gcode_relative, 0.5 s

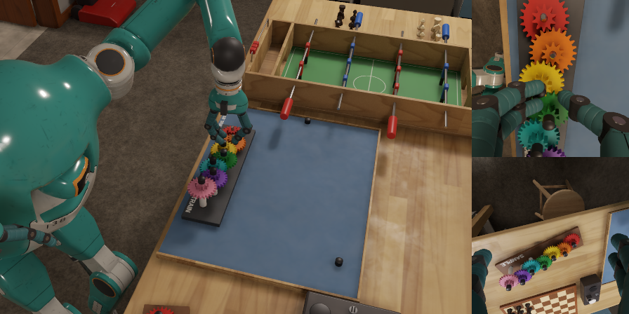R 333 -251 251, 16 23 -96, -17 96 20, 126, tips 0 -75 146, 12 74 147, -12 74 147. L 340 338 97, -1 0 -100, 96 29 -1, 15, tips 0 17 145, 12 -15 145, -12 -15 146. Base. Camera 855 -462 952, -38 61 -70, 85 53 0

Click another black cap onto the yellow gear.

T2 G91 G1 X1.4 Y0.2 Z7.6 A0.0 B0.0 C0.0 S17.0
T2 M100 (index) 0.0 -0.8 1.0
T2 M100 (middle) 0.0 -1.2 -0.5
